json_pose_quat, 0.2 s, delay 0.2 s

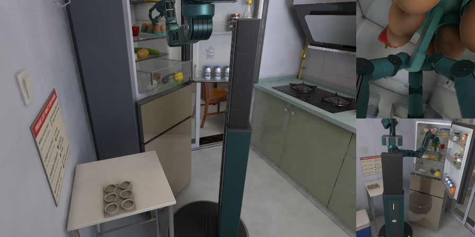R 416 -568 1493, 71 -37 -60, 45 89 -1, 8, tips 0 -17 151, 8 5 149, -9 5 149. Base. Camera 16 1031 1529, 14 -90 -42, -99 -14 -2
{"arm": {"position": [0.416, -0.568, 1.493], "rotation": [0.437, 0.205, 0.869, -0.109], "gripper": 0.008, "thumb": [0.000, -0.017, 0.151], "index": [0.008, 0.005, 0.149], "middle": [-0.009, 0.005, 0.149]}, "base": [0.000, 0.000, 0.000]}

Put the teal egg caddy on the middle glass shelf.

{"arm": {"position": [0.490, -0.593, 1.476], "rotation": [0.399, 0.262, 0.866, -0.150], "gripper": 0.017, "thumb": [0.000, 0.020, 0.123], "index": [-0.007, -0.018, 0.133], "middle": [0.007, -0.019, 0.132]}}
